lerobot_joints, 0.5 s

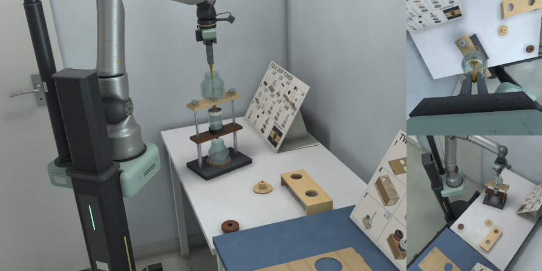R joints 0 4 -30 108 2 69 31, 402 -193 439, 0 0 -100, -88 -48 0, 11. Torso joints 550. Base. Camera -1237 -926 954, 82 40 -41, 40 -91 -9
{"j1.pos": -0.3, "j2.pos": 3.9, "j3.pos": -29.9, "j4.pos": 107.7, "j5.pos": 2.3, "j6.pos": 68.8, "j7.pos": 30.8, "grip.pos": 10, "t1.pos": 549.9, "forward.pos": 0.0, "left.pos": 0.0, "turn_left.pos": 0.0}

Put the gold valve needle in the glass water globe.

{"j1.pos": 0.1, "j2.pos": 5.5, "j3.pos": -29.9, "j4.pos": 111.2, "j5.pos": 3.3, "j6.pos": 63.8, "j7.pos": 29.8, "grip.pos": 0, "t1.pos": 549.9, "forward.pos": 0.0, "left.pos": -0.1, "turn_left.pos": 0.0}
